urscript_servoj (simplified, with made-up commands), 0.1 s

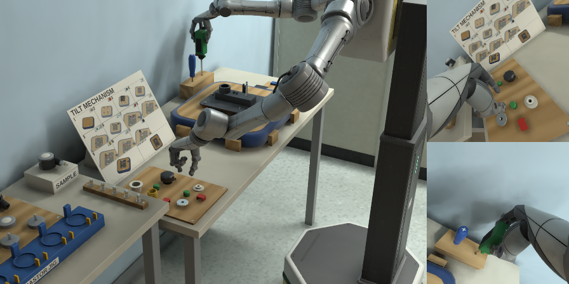R joints 54 26 -38 60 30 -61 37, 855 -232 233, 2 2 -100, 100 -4 2, 35, tips 15 25 133, 27 76 135, 7 77 135, -11 47 60. L joints -13 77 -31 103 27 -21 51, 447 574 100, 0 0 -100, -100 -1 0, 15, tips 15 -29 134, 16 -72 135, 7 -47 80, -11 -43 71. Torso joints 869. Base. Camera -458 1999 1116, 43 -77 -48, -87 -49 0
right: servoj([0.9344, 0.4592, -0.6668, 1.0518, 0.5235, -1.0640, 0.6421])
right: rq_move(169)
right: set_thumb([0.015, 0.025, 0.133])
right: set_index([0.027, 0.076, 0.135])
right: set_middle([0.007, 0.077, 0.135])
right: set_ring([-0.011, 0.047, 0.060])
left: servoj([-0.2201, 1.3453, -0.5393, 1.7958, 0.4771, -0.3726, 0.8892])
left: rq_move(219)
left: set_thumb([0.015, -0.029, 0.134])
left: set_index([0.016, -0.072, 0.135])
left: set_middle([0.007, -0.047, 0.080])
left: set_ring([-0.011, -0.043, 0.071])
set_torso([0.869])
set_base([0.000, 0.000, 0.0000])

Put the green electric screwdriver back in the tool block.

right: servoj([0.9338, 0.4538, -0.6690, 1.0393, 0.5210, -1.0533, 0.6411])
right: rq_move(206)
right: set_thumb([0.019, 0.073, 0.110])
right: set_index([0.023, 0.050, 0.126])
right: set_middle([0.006, 0.053, 0.126])
left: rq_move(218)
left: set_index([0.017, -0.072, 0.135])
left: set_middle([0.006, -0.047, 0.080])
left: set_ring([-0.011, -0.043, 0.072])
set_base([0.000, 0.000, -0.0004])
